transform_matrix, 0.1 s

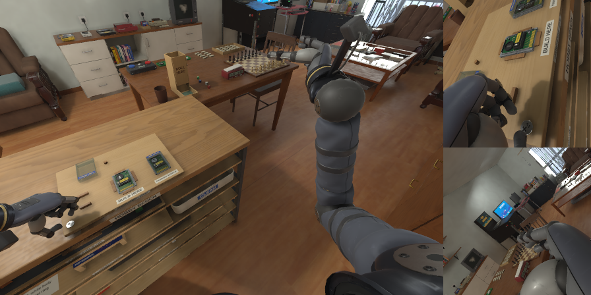R 552 -337 390, 95 32 -1, 32 -94 10, 96, tips 15 -12 123, 21 106 124, 4 106 125, -13 107 122, -28 104 102. L 465 318 31, 1 0 -100, -83 56 -1, 12, tips 17 -28 106, 17 -66 108, 7 -44 74, -9 -40 66, -22 -39 60. Base. Camera 128 -25 529, 68 -22 -70, -30 -95 0
right matrix: -0.020 0.320 0.947 0.552 0.102 -0.942 0.320 -0.337 0.995 0.103 -0.014 0.390; gripper: 0.096; thumb: 0.015 -0.012 0.123; index: 0.021 0.106 0.124; middle: 0.004 0.106 0.125; ring: -0.013 0.107 0.122; little: -0.028 0.104 0.102
left matrix: -0.561 -0.828 0.006 0.465 -0.828 0.561 -0.002 0.318 -0.002 -0.006 -1.000 0.031; gripper: 0.012; thumb: 0.017 -0.028 0.106; index: 0.017 -0.066 0.108; middle: 0.007 -0.044 0.074; ring: -0.009 -0.040 0.066; little: -0.022 -0.039 0.060
base: 0.000 0.000 0.000

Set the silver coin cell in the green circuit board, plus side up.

right matrix: -0.019 0.320 0.947 0.553 0.101 -0.942 0.320 -0.337 0.995 0.102 -0.014 0.389
left matrix: -0.560 -0.828 0.003 0.464 -0.828 0.560 0.001 0.319 -0.002 -0.002 -1.000 0.027; thumb: 0.017 -0.027 0.107; middle: 0.007 -0.044 0.073
